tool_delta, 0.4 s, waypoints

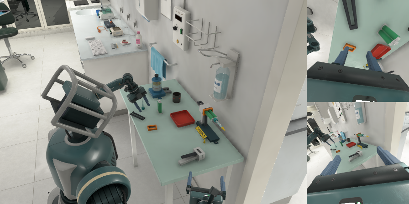R 185 793 635, 19 7 98, 98 2 -19, 110. L -81 889 1255, 42 90 -12, 79 -30 53, 54. Base. Camera 1000, -1 56 83, 100 3 0

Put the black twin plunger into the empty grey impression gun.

R500500500 L622457505514481451500 B500500500
